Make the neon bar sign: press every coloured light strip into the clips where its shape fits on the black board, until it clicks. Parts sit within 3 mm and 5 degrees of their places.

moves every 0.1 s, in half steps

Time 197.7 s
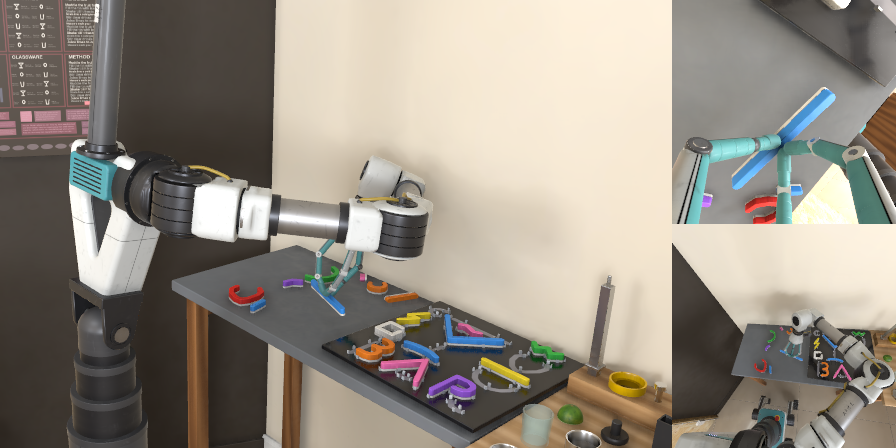C519 R504693691465593492430468437005t500489697i500507698m492504698e533623608

R453540510
R476532505
R488520501
R496510501
hold
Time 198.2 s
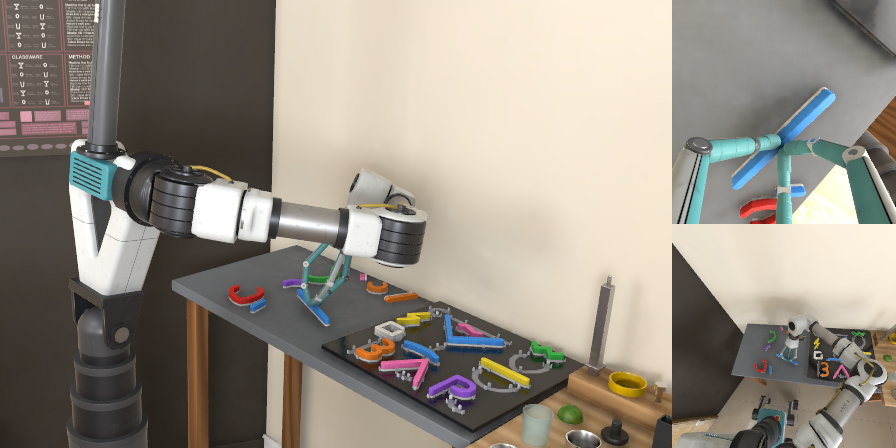C519 R498699692462592491430465437005t500489697i500507698m492504698e533627610

hold
R497498500
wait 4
R499498498
hold
hold
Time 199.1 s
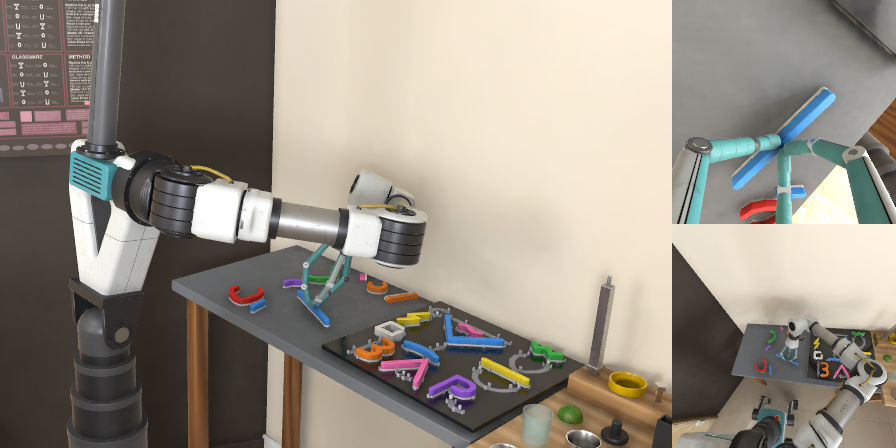C519 R498699692462592491430465437005t500489697i500507698m492504698e533627609

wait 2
R498502501
R498504501
R497508500
R497508500
R497508500
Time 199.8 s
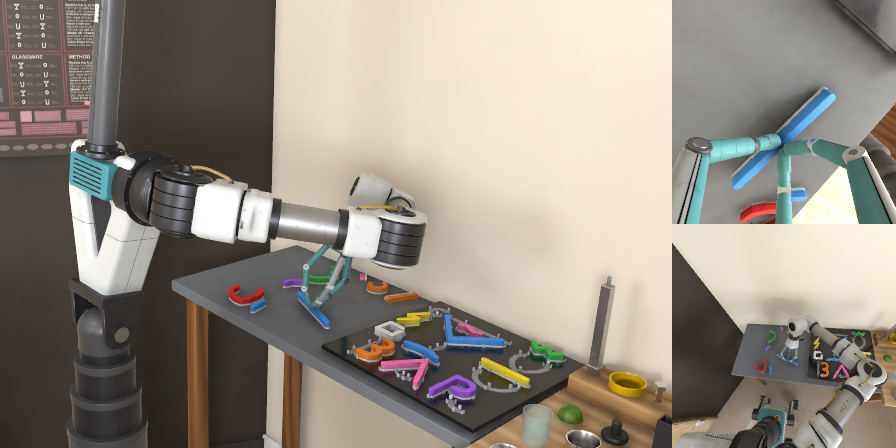C519 R498701692462592491430465437005t500489697i500507698m492504698e533627609

R497506500
R497506500
R497506500
hold
R497498500t500511497
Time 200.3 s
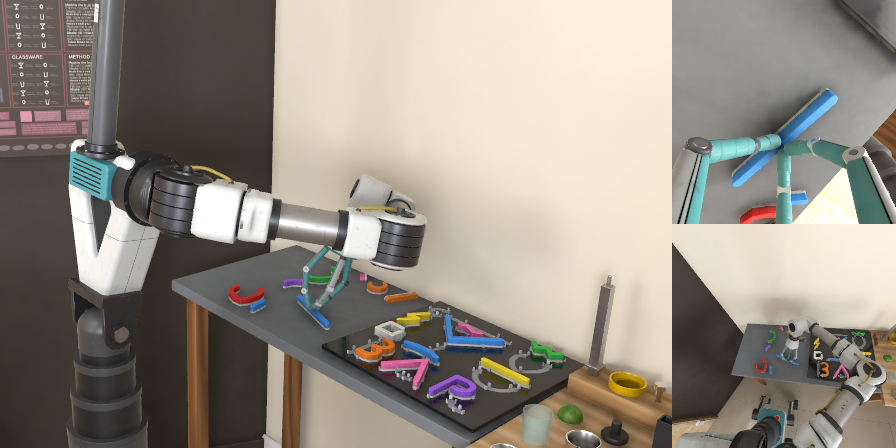C519 R498702692462592491430465437005t500489697i500507698m492504698e533628610

hold
hold
hold
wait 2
R497496500t500506498i494493496m508495496
R497494500t500501500i499499500m501500500
